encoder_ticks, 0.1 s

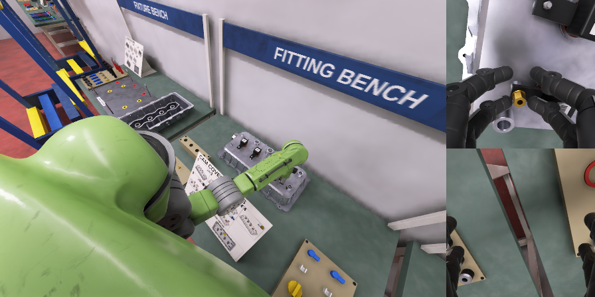R joints 77 -54 95 68 125 141 -17, 147 -494 167, 0 0 -100, 42 91 0, 126, tips 18 -74 147, 18 74 147, -18 74 147, -18 -74 147. L joints -21 -5 67 37 34 -110 -117, 547 28 100, 15 -2 -99, 98 12 14, 16, tips 18 16 147, 18 -16 146, -18 -17 147, -18 16 146. Torso joints 839. Base. Head 38 53. Camera 90 44 804, 47 37 -80, 61 -79 0
2929,1436,3133,2823,3473,3653,1854,126,18,-74,147,18,74,147,-18,74,147,-18,-74,147,1811,1995,2809,2467,2433,791,718,16,18,16,147,18,-16,146,-18,-17,147,-18,16,146,839,0,0,2048,2479,2651

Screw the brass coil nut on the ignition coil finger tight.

2929,1436,3133,2823,3473,3653,1854,126,18,-74,147,18,74,147,-18,74,147,-18,-74,147,1801,1972,2851,2430,2422,805,1054,17,18,16,146,18,-16,146,-18,-17,147,-18,19,148,839,0,0,2048,2478,2651
